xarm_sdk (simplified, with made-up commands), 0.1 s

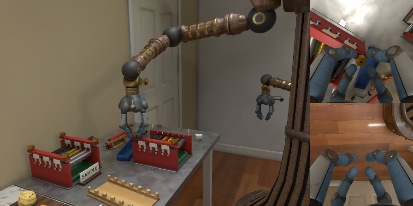R 421 -357 725, 0 -1 -100, 32 95 -1, 31, tips 0 -25 178, 26 0 179, 0 26 178, -26 0 179. L 295 822 909, 0 0 -100, -26 97 0, 38, tips 0 29 179, 28 0 179, 0 -28 179, -28 0 179. Base. Camera -685 1362 1309, 81 -54 -23, -56 -83 -3
right.set_servo_cartesian([420.7, -356.6, 725.3, -179.6, 0.2, 161.2])
right.set_gripper_position(136)
right.move_thumb(0.0, -25.3, 178.5)
right.move_index(26.4, 0.4, 178.9)
right.move_middle(-0.3, 25.5, 178.4)
right.move_ring(-26.1, 0.2, 178.5)
left.set_servo_cartesian([295.4, 821.7, 908.8, -179.9, -0.1, -165.1])
left.set_gripper_position(163)
left.move_thumb(0.0, 29.1, 179.3)
left.move_index(28.2, 0.3, 178.8)
left.move_middle(0.4, -28.1, 179.0)
left.move_ring(-28.4, -0.1, 178.9)
base.move(0.0, 0.0, 0.0)

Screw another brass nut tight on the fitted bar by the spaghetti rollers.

right.set_servo_cartesian([420.8, -356.8, 725.2, -179.6, 0.2, 161.2])
right.move_thumb(0.0, -25.6, 178.4)
right.move_index(26.7, 0.0, 179.1)
right.move_middle(-0.3, 25.4, 178.4)
right.move_ring(-26.0, -0.3, 178.7)
left.set_servo_cartesian([295.4, 821.5, 909.5, -179.9, -0.2, -165.1])
left.set_gripper_position(120)
left.move_thumb(0.0, 22.1, 179.3)
left.move_index(22.2, 0.3, 178.8)
left.move_middle(0.4, -21.1, 179.0)
left.move_ring(-22.4, -0.1, 178.9)
